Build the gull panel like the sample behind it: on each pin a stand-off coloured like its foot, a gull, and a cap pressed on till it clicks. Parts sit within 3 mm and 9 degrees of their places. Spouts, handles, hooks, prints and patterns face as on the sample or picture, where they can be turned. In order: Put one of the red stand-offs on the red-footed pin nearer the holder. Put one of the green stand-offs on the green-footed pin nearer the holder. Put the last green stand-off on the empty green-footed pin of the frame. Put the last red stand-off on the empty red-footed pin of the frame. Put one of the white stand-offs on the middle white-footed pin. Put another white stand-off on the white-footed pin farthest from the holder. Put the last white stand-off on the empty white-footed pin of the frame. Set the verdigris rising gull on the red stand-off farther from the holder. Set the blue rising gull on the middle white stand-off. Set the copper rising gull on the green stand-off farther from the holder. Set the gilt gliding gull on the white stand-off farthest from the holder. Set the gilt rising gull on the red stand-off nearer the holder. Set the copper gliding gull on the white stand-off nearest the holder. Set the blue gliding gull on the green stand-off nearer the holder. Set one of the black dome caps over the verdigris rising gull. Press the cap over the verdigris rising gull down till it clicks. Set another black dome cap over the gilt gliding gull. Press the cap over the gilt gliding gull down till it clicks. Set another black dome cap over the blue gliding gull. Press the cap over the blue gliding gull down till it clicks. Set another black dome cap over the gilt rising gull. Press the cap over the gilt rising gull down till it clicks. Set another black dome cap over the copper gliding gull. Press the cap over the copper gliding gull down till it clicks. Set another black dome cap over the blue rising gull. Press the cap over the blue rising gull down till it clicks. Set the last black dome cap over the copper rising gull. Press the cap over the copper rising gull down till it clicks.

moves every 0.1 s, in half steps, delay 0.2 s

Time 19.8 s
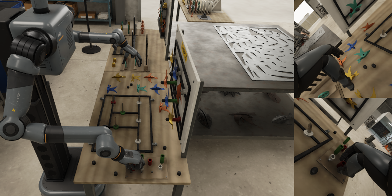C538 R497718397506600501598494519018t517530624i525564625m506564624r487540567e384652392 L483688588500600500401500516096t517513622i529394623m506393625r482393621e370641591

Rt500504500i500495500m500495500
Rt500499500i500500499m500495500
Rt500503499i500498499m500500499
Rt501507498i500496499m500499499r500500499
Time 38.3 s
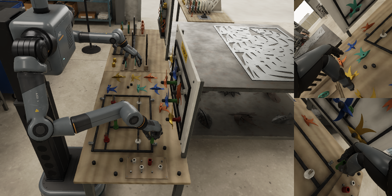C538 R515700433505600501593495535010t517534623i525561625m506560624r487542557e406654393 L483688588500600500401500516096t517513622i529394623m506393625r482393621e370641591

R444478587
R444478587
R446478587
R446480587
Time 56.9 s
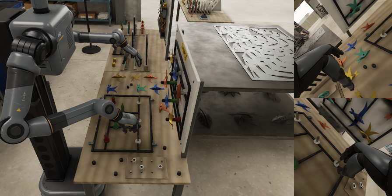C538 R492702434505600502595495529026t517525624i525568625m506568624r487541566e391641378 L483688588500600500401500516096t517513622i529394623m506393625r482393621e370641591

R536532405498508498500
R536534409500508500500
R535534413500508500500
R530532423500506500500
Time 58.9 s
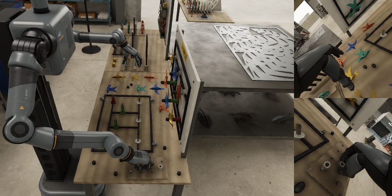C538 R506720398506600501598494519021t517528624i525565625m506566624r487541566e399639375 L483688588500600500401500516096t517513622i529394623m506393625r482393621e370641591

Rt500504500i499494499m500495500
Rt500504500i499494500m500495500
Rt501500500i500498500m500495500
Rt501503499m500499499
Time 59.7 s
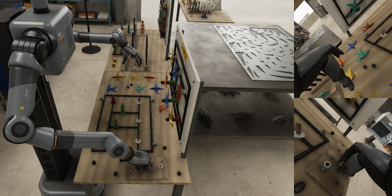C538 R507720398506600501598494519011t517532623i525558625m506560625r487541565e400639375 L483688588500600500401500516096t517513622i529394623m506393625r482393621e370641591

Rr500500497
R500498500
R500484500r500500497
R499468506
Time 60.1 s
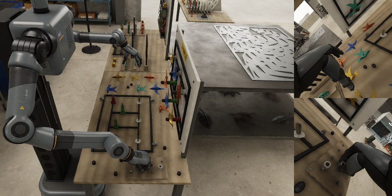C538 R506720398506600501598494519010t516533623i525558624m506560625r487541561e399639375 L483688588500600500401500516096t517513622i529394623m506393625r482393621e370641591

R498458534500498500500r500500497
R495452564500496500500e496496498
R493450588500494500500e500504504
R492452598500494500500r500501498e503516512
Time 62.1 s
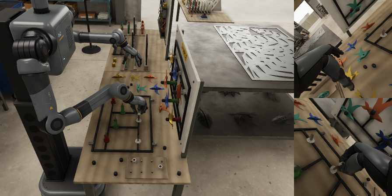C538 R500707480505600502593494536010t517533624i525558624m506560625r486543556e411660407 L483688588500600500401500516096t517513622i529394623m506393625r482393621e370641591

hold
R500508502498500500500
R498516504496500500500
R500520504
R500524500
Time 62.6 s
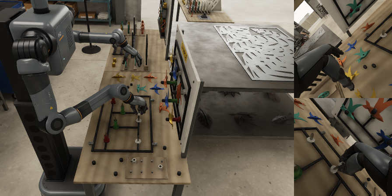C538 R500709481505600500593495536010t517533624i525558624m506560625r486543556e411661408 L483688588500600500401500516096t517513622i529394623m506393625r482393621e370641591

R500532500
R498540500t500508497i500496499m500496498e502500504
R500540500t500503500i500499500m500499500
R502534500t500499500i500501500m500501500
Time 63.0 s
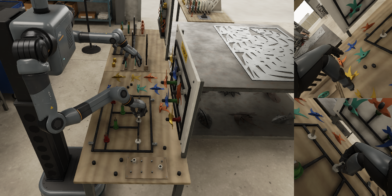C538 R500715481505600500593495536010t517533624i525558624m506560624r486543556e411661409 L483688588500600500401500516096t517513622i529394623m506393625r482393621e370641591

R500520500t500499500i500501500m500502500
R500508498t500499500i500502500m500502500
Rt500498500i500503500m500503500
Rt500494500i501506500m500505500r500499502
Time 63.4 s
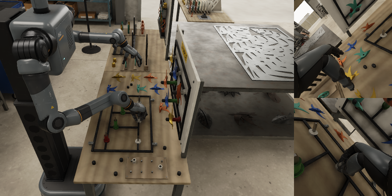C538 R500720481505600500593495536014t516531624i525560625m506562625r486543556e411661410 L483688588500600500401500516096t517513622i529394623m506393625r482393621e370641591

Rt500493499i501507500m500505500r500498506
R500500500m500504500r500497506
Rt500499500r500498507
R500496500r500499505
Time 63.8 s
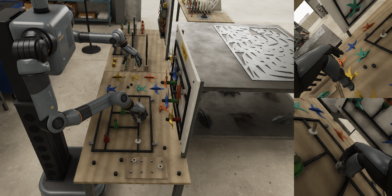C538 R500720481505600500593495536026t516525623i525567625m506567625r487541561e411661410 L484688588500600500401500516096t517513622i529394623m506393625r482393621e370641591

R500482500r500500504
R500466498
R500450496
R503444486
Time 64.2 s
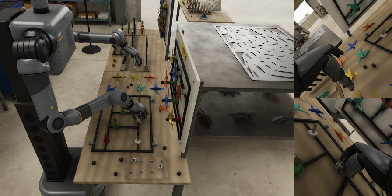C538 R500717481506600500593495536026t516525624i525568625m506568625r487540566e411661409 L483688588500600500401500516096t517513622i529394623m506393625r482393621e370641591

R515456453
R529474419
R535488399
R538496393502500500500e505464436
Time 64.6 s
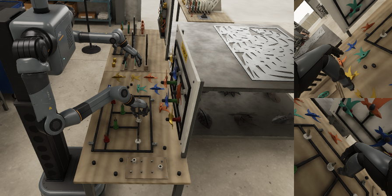C538 R503707471505600500593495536026t516525624i525568625m506568625r487540566e411658402 L483688588500600500401500516096t517513622i529394623m506393625r482393621e370641591

R538502393e505462438
R538506393e506462446
R537512395e505464452
R537516395e509462457
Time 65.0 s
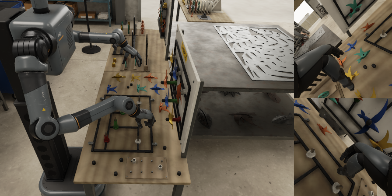C538 R511708448505600501593495536026t516525624i525568625m506568625r487540566e412650389 L483688588500600500401500516096t517513622i529394623m506393625r482393621e370641591

R537516395
R538514393502500498500
R535516395
R535516397
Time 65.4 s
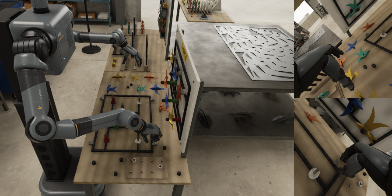C538 R519711425505600502593494536026t516525624i525568625m506568625r487540566e415642380 L483688588500600500401500516096t517513622i529394623m506393625r482393621e370641591

R535514401
R532512409
R525508434
R514506461
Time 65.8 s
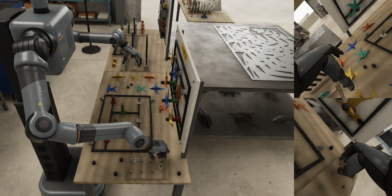C538 R527714402506600502593494536026t516525624i525568625m506568625r487540566e421634375 L484688588500600500401500516096t517513622i529394623m506393625r482393621e370641591

R506502483
hold
R500500500
hold
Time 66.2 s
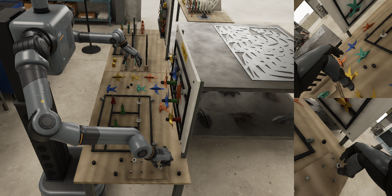C538 R529714398506600502593494536026t516525624i525568625m506568625r487540566e423632375 L483688588500600500401500516096t517513622i529394623m506393625r482393621e370641591

hold
R500508502502502500500
R502516502
R502522502
R502522502
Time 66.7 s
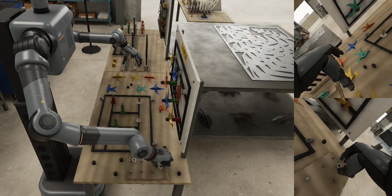C538 R529717399506600503593494535026t516525624i525568625m506568625r487540566e424633376 L483688588500600500401500516096t517513622i529394623m506393625r482393621e370641591

R500520500
R500512500t500504500i500498500m500497500
R498506500t500506500i500495500m500495500
R498504500t500506500m500495500
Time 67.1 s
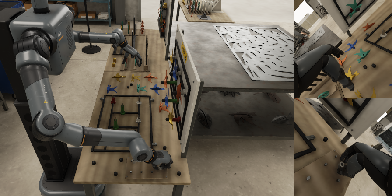C538 R529720399506600503593494535025t516526624i525567625m506568625r487540566e425635378 L484688588500600500401500516096t517513622i529394623m506393625r482393621e370641591

Rt500506500i500495500m500495500
Rt500507500i500495500m500495500
Rt500507499i500495500m500495500
Ri500497500m500495500
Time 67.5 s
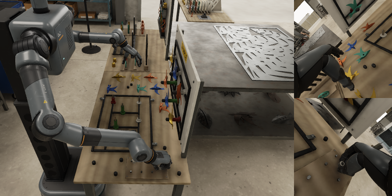C538 R529720398506600502593494535014t516531624i525562625m506561625r487540566e425635378 L483688588500600500401500516096t517513622i529394623m506393625r482393621e370641591

Rm500499499
Rt501509498i500496499m500498499r500500499
Rt502513497i500494498m500496498r500500497
Rt502514496m500495498
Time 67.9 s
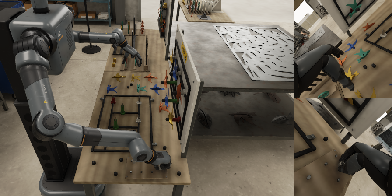C538 R529720398506600502593494535011t516533624i525561625m506559625r487540566e425635378 L483688588500600500401500516096t517513622i529394623m506393625r482393621e370641591

Rr500500497
Rr500500497
R500502502t502512496
R500490504i499493497r500500497
R497476514
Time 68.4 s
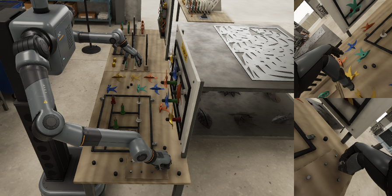C538 R529720398506600502593494535009t516534624i525561625m506559625r487540562e425635378 L483688588500600500401500516096t517513622i529394623m506393625r482393621e370641591

R492466539r500501497
R482462571
R476462590
R478460596r500501498
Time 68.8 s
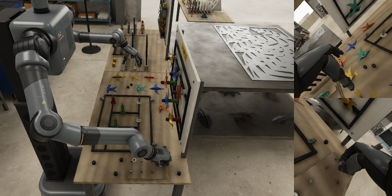C538 R527714407506600503593494535009t516534624i525561624m506559625r487541558e421636377 L483688588500600500401500516096t517513622i529394623m506393625r482393621e370641591

R477464598
R477470600
R477480600500500502500
R477486604
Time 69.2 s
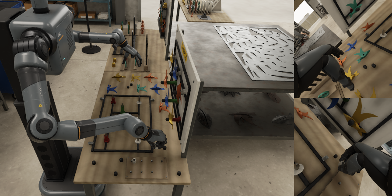C538 R522707426506600502593494535009t516534624i525561624m506559625r487542557e417642381 L483688588500600500401500516096t517513622i529394623m506393625r482393621e370641591

R477492606
R475496606
R475496604
R477496604e511530551
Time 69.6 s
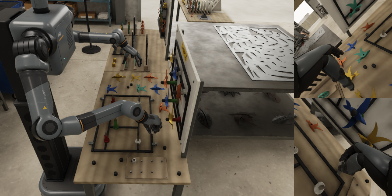C538 R517705448505600502594494535009t516534624i525561624m506559625r487542556e418650391 L483688588500600500401500516096t517513622i529394623m506393625r482393621e370641591

R477498606e514528556
R475500606e513526562
R475498606e511524566
R475498606e513522568
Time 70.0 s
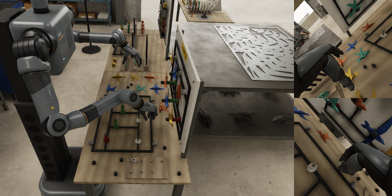C538 R512704471505600502593494535009t516534624i525561624m506559625r487542556e420656403 L483688588500600500401500516096t517513622i529394623m506393625r482393621e370641591

R475502604e515518568
R475504604
R477504604e517508570
R475508604e536494556
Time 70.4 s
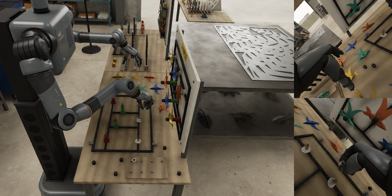C538 R506705496505600502593494535009t516534624i525561624m506559625r487542556e423660418 L483688588500600500401500516096t517513622i529394623m506393625r482393621e370641591

R475508600500500500500e554484544
R478508588t501511497m500494497r500501500e541486549
R485506563e519494544
R490502539
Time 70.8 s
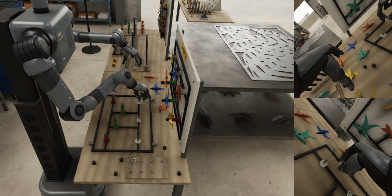C538 R501706518505600502594494535009t516534624i525561624m506559625r486542556e431659429 L483688588500600500401500516096t517513622i529394623m506393625r482393621e370641591

R494502517
hold
hold
hold
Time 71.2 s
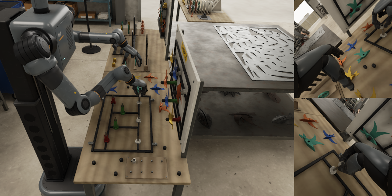C538 R500707523505600502593494535009t516534624i525560624m506559624r486543556e432658434 L483688588500600500401500516096t517513622i529394623m506393625r482393621e370641591

hold
hold
R496508498
R492516495498500502500
R494520495
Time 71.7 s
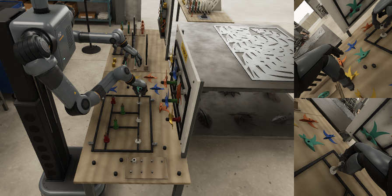C538 R500708523505600502593494535009t516534624i525560624m506559624r486543556e432658433 L483688588500600500401500516096t517513622i529394623m506393625r482393621e370641591

R498522500
R500532500
R500540500t501509497i500495499m500496498
R500540500t500503499i500499499m500499499
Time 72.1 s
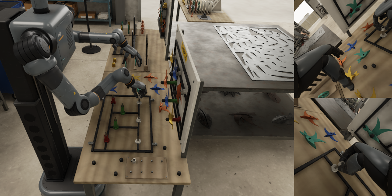C538 R499713522505600501593495535009t516534624i525560624m506559624r486543556e431659434 L483688588500600500401500516096t517513622i529394623m506393625r482393621e370641591

R500532500t500499500i500501500m500501500
R500520500t500499500i500501500m500501500
R500508500t500498500i500502500m500502500
Rt500498500i500502500m500503500
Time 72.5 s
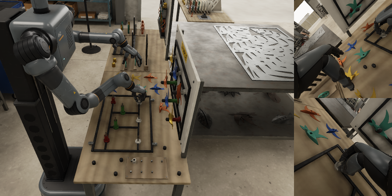C538 R499720522505600501593495535012t516532624i525562624m506560624r486543556e430659436 L484688588500600500401500516096t517513622i529394623m506393625r482393621e370641591

Rt500494500i501506500m500506500r500499502
Rt501494499i501507500m500507500r500499505
Ri500504500r500499505
Rr500499505
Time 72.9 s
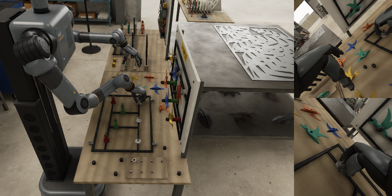C538 R499720522505600501593495535020t516528624i525566624m506564624r486542557e430659436 L483688588500600500401500516096t517513622i529394623m506393625r482393621e370641591

R500492500r500499505
R500478498r500499504
R500460498r500499503
R498444496500502500500e507496487
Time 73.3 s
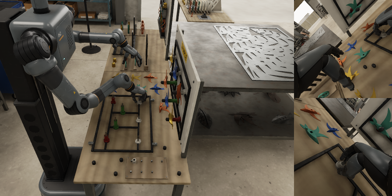C538 R499719522505600501593495535027t517525623i525568624m506568624r487541564e430659435 L483688588500600500401500516096t517513622i529394623m506393625r482393621e370641591

R499446474500512500500
R501458438500526500500r500500501
R500470409500538500500e470512457
R499474397500544500500e473508451
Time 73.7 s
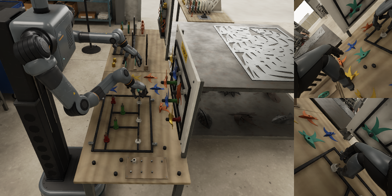C538 R499707516505600501596495526027t517525623i525568624m506568624r487540566e428660430 L484689588500600500401500516096t517513622i529394623m506393625r482393621e370641591

R499478393498546500500e469506454
R497484393498548502500e464508462
R498490391500548502500e459508467
R500496391498548500500e459506471
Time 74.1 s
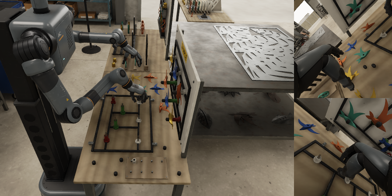C538 R499702494505600500600495493027t517525623i525568624m506568624r487540567e421661420 L484688588500600500401500516096t517513622i529394623m506393625r482393621e370641591

R500500389498548500500e462502476
R498502389498548500500e464502478
R498504391498548500500e466502480
R498504391500548500500e470502483
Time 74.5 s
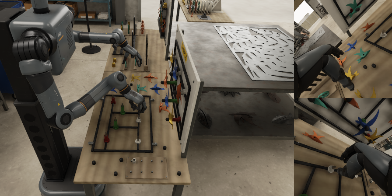C538 R499701473505600499593495463027t517525623i525568624m506568624r487540567e413662414 L483688588500600500401500516096t517513622i529394623m506393625r482393621e370641591

R500504391500548502500e473500487
R500504391498548502500e477500489
R499510393498548500500e481498492
R497518393498548500500e483500492
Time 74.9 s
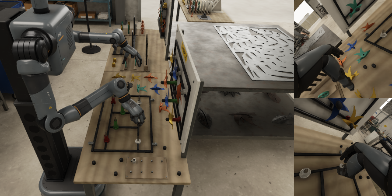C538 R498702450504600498574495433027t517525623i525568624m506568624r487540567e407662411 L483688588500600500401500516096t517513622i529394623m506393625r482393621e370641591

R497526395498546500500e488500495
R497536397498544502500e492500497
R500538403500542500500e498500500
R500538409500540500500e504500500
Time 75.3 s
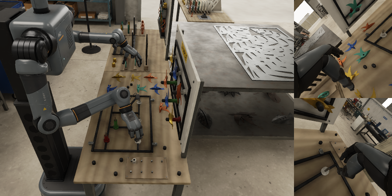C538 R498706427503600496547495412027t517525623i525568624m506568624r487540567e404662410 L483688588500600500401500516096t517513622i529394623m506393625r482393621e370641591

R498532427498532500500e506500501
R499520452498522500500e506500501
R501510474500512500500
hold
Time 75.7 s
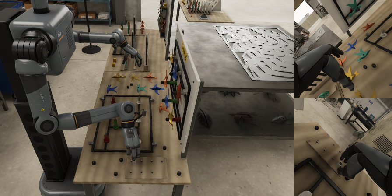C538 R498714408502600495521495402027t517525623i525568624m506568624r487540567e405662410 L484688588500600500401500516096t517513622i529394623m506393625r482393621e370641591

R500500500
hold
hold
hold
